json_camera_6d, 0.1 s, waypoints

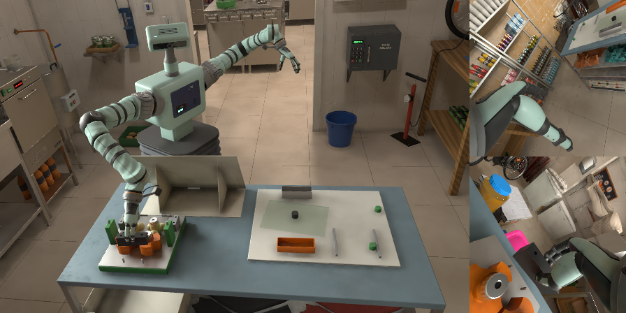R -341 265 1262, -14 89 43, 0 44 -90, 18, tips 12 23 104, 19 54 105, 5 54 105. L 273 -440 1938, 9 85 52, -78 -27 57, 81, tips 13 10 103, 18 -89 104, 3 -89 105. Base. Camera 1003, -9 -85 -53
{"right": {"position": [-0.341, 0.265, 1.262], "rotation": [0.990, 0.126, 0.057, -0.004, 0.435, -0.900], "gripper": 0.018, "thumb": [0.012, 0.023, 0.104], "index": [0.019, 0.054, 0.105], "middle": [0.005, 0.054, 0.105]}, "left": {"position": [0.273, -0.440, 1.938], "rotation": [-0.623, 0.457, -0.635, -0.777, -0.271, 0.568], "gripper": 0.081, "thumb": [0.013, 0.010, 0.103], "index": [0.018, -0.089, 0.104], "middle": [0.003, -0.089, 0.105]}, "base": [0.000, 0.000, 0.000]}

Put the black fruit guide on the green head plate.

{"right": {"position": [-0.350, 0.293, 1.269], "rotation": [0.987, 0.162, -0.003, -0.074, 0.433, -0.898], "gripper": 0.004, "thumb": [0.014, 0.048, 0.095], "index": [0.018, 0.043, 0.101], "middle": [0.005, 0.042, 0.100]}, "left": {"position": [0.274, -0.440, 1.938], "rotation": [-0.623, 0.459, -0.634, -0.778, -0.274, 0.566], "gripper": 0.081, "thumb": [0.013, 0.010, 0.103], "index": [0.018, -0.089, 0.104], "middle": [0.003, -0.089, 0.105]}, "base": [0.000, 0.000, 0.000]}
